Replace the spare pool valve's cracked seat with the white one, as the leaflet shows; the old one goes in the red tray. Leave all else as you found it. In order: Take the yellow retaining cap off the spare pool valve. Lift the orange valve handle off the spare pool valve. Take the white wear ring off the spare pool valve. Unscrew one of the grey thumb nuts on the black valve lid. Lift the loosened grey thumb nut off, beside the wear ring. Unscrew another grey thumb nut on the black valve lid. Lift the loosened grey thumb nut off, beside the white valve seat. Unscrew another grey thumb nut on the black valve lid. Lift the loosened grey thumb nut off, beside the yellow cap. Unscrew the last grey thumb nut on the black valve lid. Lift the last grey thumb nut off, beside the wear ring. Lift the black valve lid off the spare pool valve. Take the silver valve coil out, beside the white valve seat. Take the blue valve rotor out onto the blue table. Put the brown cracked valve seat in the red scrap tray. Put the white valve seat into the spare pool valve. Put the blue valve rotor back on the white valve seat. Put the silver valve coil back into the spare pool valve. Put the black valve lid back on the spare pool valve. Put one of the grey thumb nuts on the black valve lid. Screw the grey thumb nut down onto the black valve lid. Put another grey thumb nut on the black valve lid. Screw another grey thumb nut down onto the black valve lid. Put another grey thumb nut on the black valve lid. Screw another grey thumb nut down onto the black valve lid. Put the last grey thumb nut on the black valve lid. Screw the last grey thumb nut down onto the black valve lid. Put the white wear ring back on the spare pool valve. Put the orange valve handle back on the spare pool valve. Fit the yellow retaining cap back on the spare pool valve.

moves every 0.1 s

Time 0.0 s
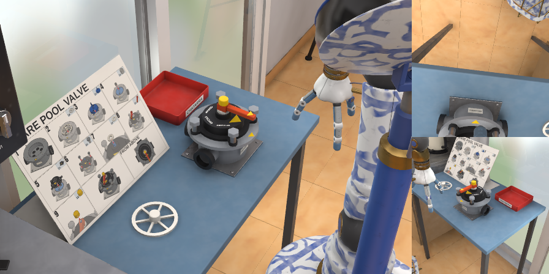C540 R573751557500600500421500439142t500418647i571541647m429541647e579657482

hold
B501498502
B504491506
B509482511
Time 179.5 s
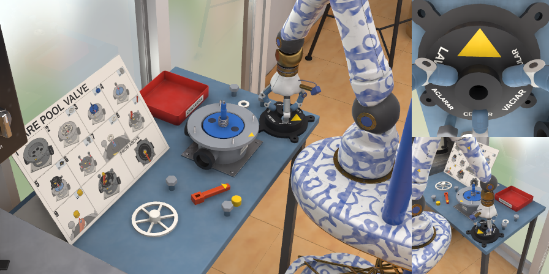C540 R555792619500600500414500449049t500467634i528516633m472516633e574662578

R499483499t500503499i498499500m502499500
R498474498t500505499i496498500m504498500
R495468496
R488465492
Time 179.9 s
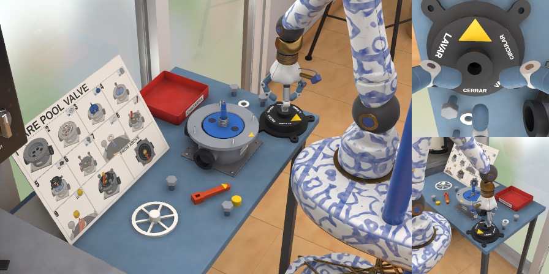C540 R553780618500600500414500449041t500472633i524514633m475514633e581658571

R480465487i499499499m501499499
R472467482
R466469479
R463473477
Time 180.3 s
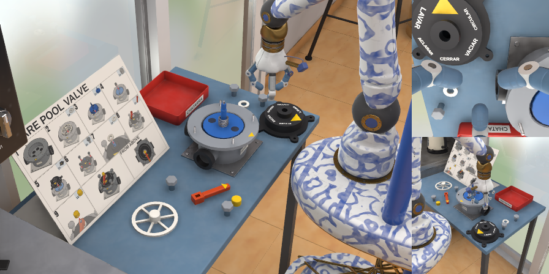C540 R541766610500600501414501449039t500472633i524513632m476513632e588656564

R462477475
R460480474
R459482474
R459486474499501501500
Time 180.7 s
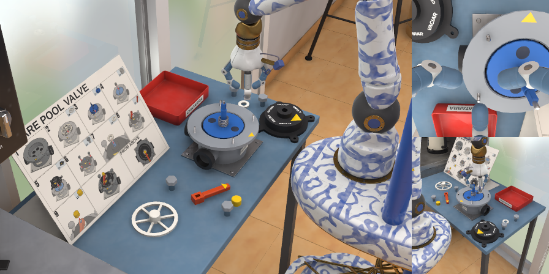C540 R523757598501600501414501450039t500472633i524513632m476513632e586656562

R461489475
R468494479
R477499484
R487505491
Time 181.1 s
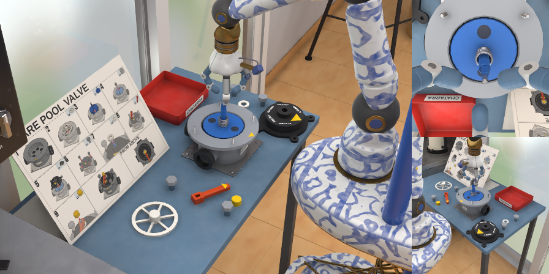C540 R511756589500600500413500450039t500472633i524513632m476513632e579657561

R494511497
R498523500
R500533500
R500537500
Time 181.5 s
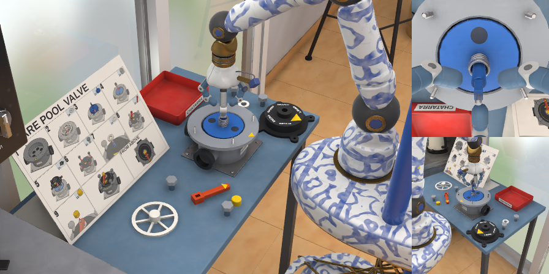C540 R510767589500600500413500450039t500472633i524513632m476513632e574659562

R500534500
R501525500
R501515501
R501507500
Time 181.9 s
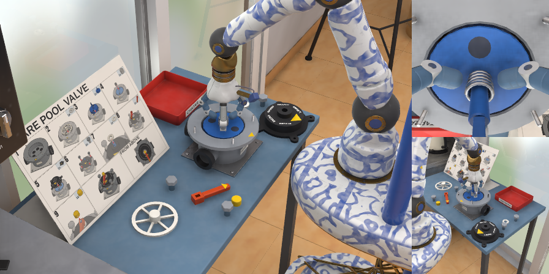C540 R510777589500600500413500450039t500472633i524513632m476513632e568662564

hold
hold
hold
R499500501501499500500t500505500i496498501m504498501
hold
